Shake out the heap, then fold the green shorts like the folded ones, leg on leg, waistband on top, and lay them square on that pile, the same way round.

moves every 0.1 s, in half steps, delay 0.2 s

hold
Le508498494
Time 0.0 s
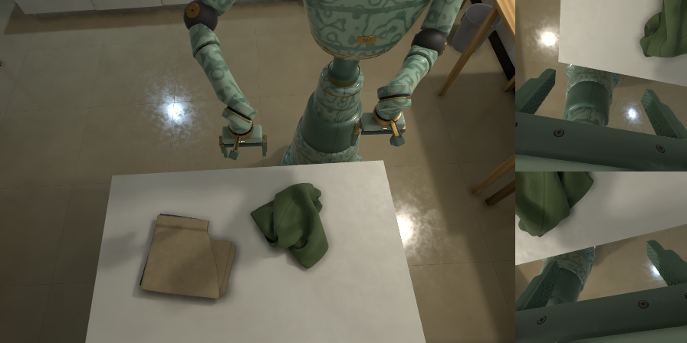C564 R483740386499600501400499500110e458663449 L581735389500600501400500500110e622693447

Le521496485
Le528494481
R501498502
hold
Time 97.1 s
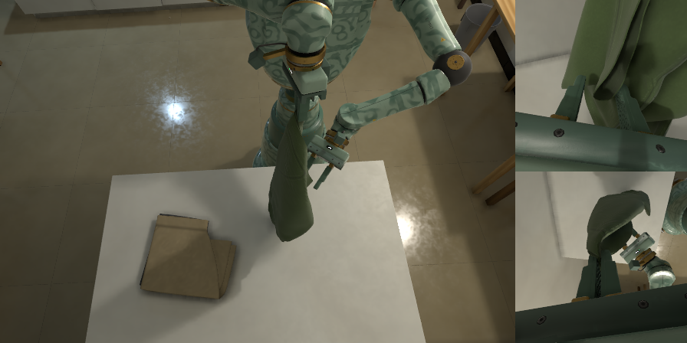C564 R518649354500598479475520595003e474614420 L528729353443538427421500561039e624681412

hold
hold
hold
hold
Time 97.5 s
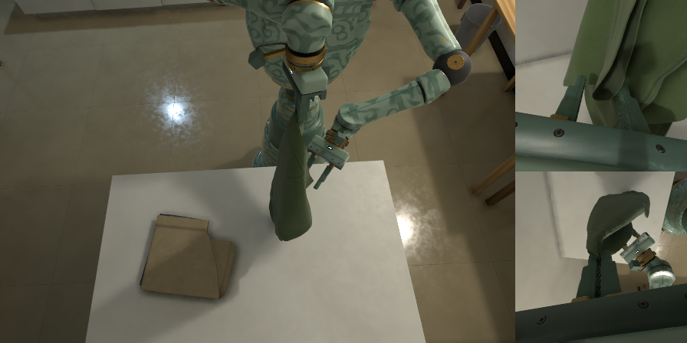C564 R518649354500598479475520595003e474614420 L528729353443538427421500561039e624681412

hold
hold
hold
hold
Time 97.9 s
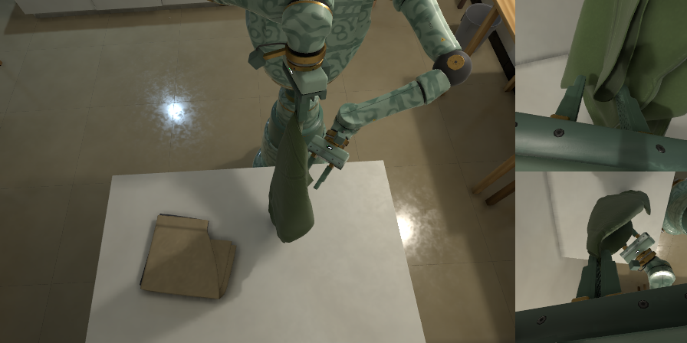C564 R518649354500598479475520595003e474614420 L528729353443538427421500561039e624681412

hold
L497496499500500500483
L496496498500500500461
L496496498
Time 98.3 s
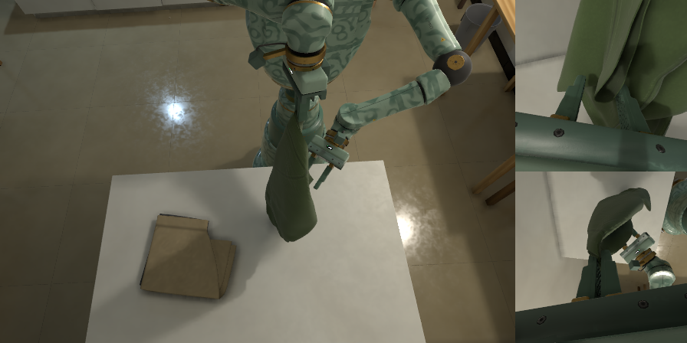C564 R518649354500598479475520595003e474614420 L528729353443538427421500561039e624681412

hold
L500498500
hold
hold
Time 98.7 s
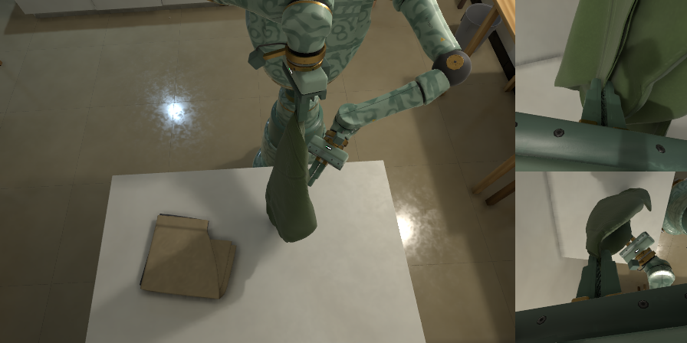C564 R518649354500598479475520595003e474614420 L528728352443538427421500561003e623680412

hold
hold
hold
R499498503500496500500 L505496504
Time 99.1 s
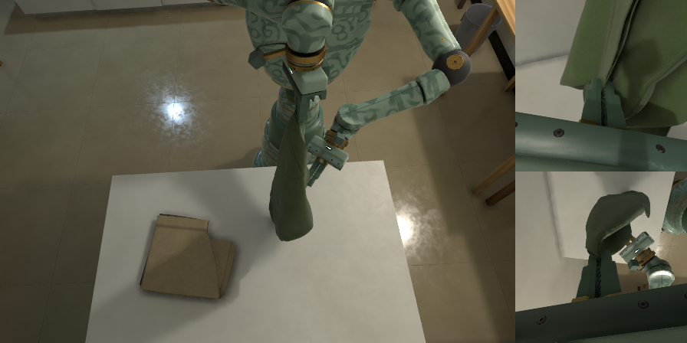C564 R518649354500598479475520595003e474614420 L528728352443538427421500561003e623680412

R497500502499492503500 L511494505502502499500
R494502502498486504500 L516490506502506496500e511456495
R491506501499480506500 L523484508504510495500e508426490
R488508501499472506500 L531480510505512494500e513404494
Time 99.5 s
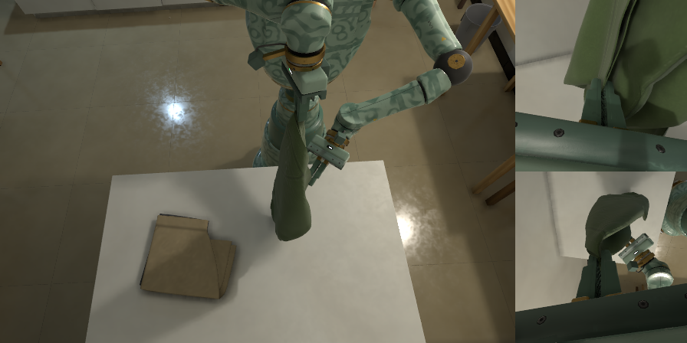C564 R518650354500598479472520594003e474614420 L529728352443538427421500561003e625679412

R487508502498466508500 L540478512507512493500e509402499
R485508503497464509500 L541476513509514492500e515410507
R487510502497462509500 L540474512509514492500e518422512
R487510502498462508500 L540474512508514490500e516430516
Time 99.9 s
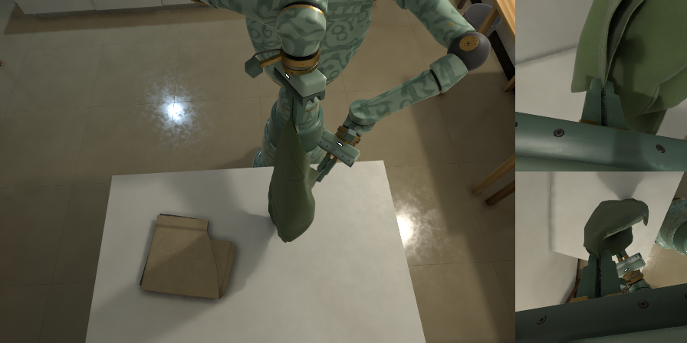C564 R516652354500598478454519587003e470616419 L535724354439543433426501567003e627662411

R488510501498462508500 L538476510508514490500e514440517
R488510501498464508500 L536476509509514492500e515450519
R490512502498464508500 L533476509509516492500e516456520
R490510502497462509500 L532474507506516491500e514458520
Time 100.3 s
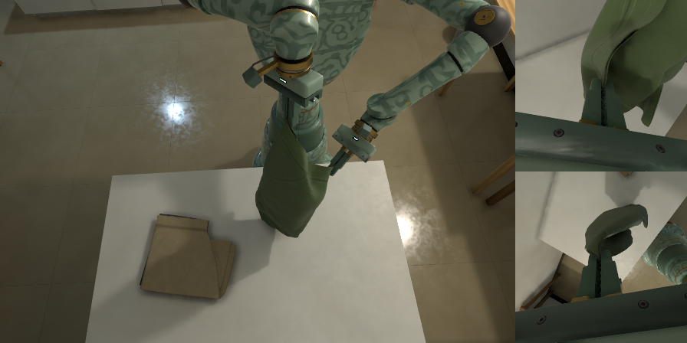C564 R513654354500597477431517570003e465618418 L544719356436550442433501574003e631647414

R491508501497462509500 L531474506506514491500
R491510501498462511500 L529476504504512488500
R491512501498464511500 L531476503501512484500
R491510501498464511500 L530476501499512484500
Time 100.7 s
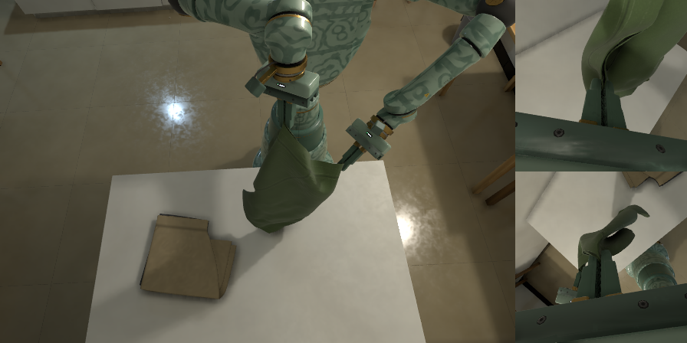C564 R511657354500597476414513549003e461621417 L550714358434557451441501581003e634639419

R490510502497464509500 L530476501499510484500
R491510501497462509500 L527476501499510484500e504472517
R491510501498464511500 L527474501499512484500e506480515
R493510500498464511500 L528476498500510483500e507484514
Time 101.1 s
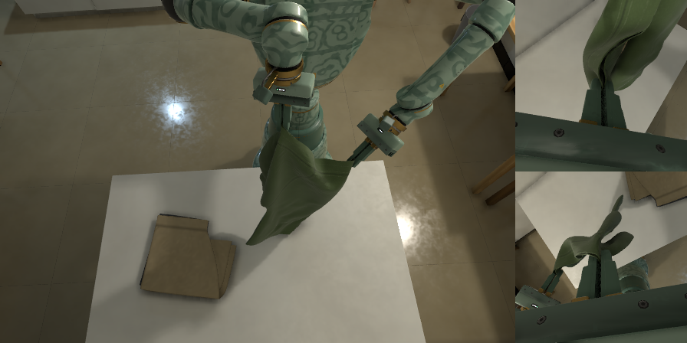C564 R509659354499597474403506524003e458624416 L557709358437564457449507585003e634631422

R493510500496464512500 L526476499501510484500e509486513
R493510500495462511500 L526476499500510486500e511490512
R492510503497464509500 L524476500499512484500e512496511
R494512502498464511500 L522476500499512484500e511500509
